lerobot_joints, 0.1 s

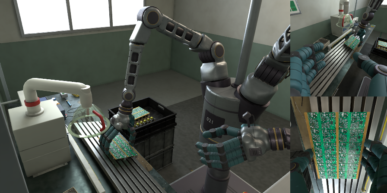R joints 2 54 -19 111 19 -3 -33, 675 -301 848, 26 1 -97, 97 1 26, 164, tips 0 -102 232, 37 91 234, 0 91 235, -37 91 234. L joints 19 29 -33 132 -102 -73 97, 529 252 1164, 55 -76 -34, -81 -58 0, 99, tips 0 65 232, 37 -62 234, 0 -63 234, -37 -62 234. Torso joints 238. Camera 1162 729 1749, -50 -74 -44, -83 55 1
{"right_j1.pos": 1.7, "right_j2.pos": 53.7, "right_j3.pos": -18.6, "right_j4.pos": 111.0, "right_j5.pos": 19.4, "right_j6.pos": -2.7, "right_j7.pos": -33.4, "right_grip.pos": 81, "right_thumb_x.pos": 0.0, "right_thumb_y.pos": -101.5, "right_thumb_z.pos": 232.1, "right_index_x.pos": 36.8, "right_index_y.pos": 90.7, "right_index_z.pos": 234.4, "right_middle_x.pos": 0.0, "right_middle_y.pos": 90.9, "right_middle_z.pos": 234.9, "right_ring_x.pos": -36.8, "right_ring_y.pos": 90.9, "right_ring_z.pos": 234.4, "left_j1.pos": 18.7, "left_j2.pos": 29.4, "left_j3.pos": -33.0, "left_j4.pos": 132.4, "left_j5.pos": -102.5, "left_j6.pos": -73.2, "left_j7.pos": 97.4, "left_grip.pos": 49, "left_thumb_x.pos": 0.0, "left_thumb_y.pos": 65.2, "left_thumb_z.pos": 231.7, "left_index_x.pos": 36.8, "left_index_y.pos": -62.3, "left_index_z.pos": 234.2, "left_middle_x.pos": 0.0, "left_middle_y.pos": -62.6, "left_middle_z.pos": 234.3, "left_ring_x.pos": -36.8, "left_ring_y.pos": -62.3, "left_ring_z.pos": 234.3, "t1.pos": 238.3}

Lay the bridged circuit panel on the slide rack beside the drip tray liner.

{"right_j1.pos": 3.8, "right_j2.pos": 54.4, "right_j3.pos": -18.5, "right_j4.pos": 108.9, "right_j5.pos": 18.5, "right_j6.pos": -1.9, "right_j7.pos": -33.8, "right_grip.pos": 74, "right_thumb_x.pos": 0.0, "right_thumb_y.pos": -82.8, "right_thumb_z.pos": 234.6, "right_index_x.pos": 36.9, "right_index_y.pos": 80.5, "right_index_z.pos": 235.6, "right_middle_x.pos": 0.0, "right_middle_y.pos": 82.3, "right_middle_z.pos": 235.9, "right_ring_x.pos": -36.9, "right_ring_y.pos": 80.0, "right_ring_z.pos": 235.6, "left_j1.pos": 18.8, "left_j2.pos": 29.4, "left_j3.pos": -33.0, "left_j4.pos": 132.4, "left_j5.pos": -102.5, "left_j6.pos": -73.2, "left_j7.pos": 97.3, "left_grip.pos": 50, "left_thumb_x.pos": 0.0, "left_thumb_y.pos": 65.7, "left_thumb_z.pos": 231.7, "left_index_x.pos": 36.9, "left_index_y.pos": -62.6, "left_index_z.pos": 234.2, "left_middle_x.pos": 0.0, "left_middle_y.pos": -62.9, "left_middle_z.pos": 234.3, "left_ring_x.pos": -36.9, "left_ring_y.pos": -62.6, "left_ring_z.pos": 234.4, "t1.pos": 238.4}
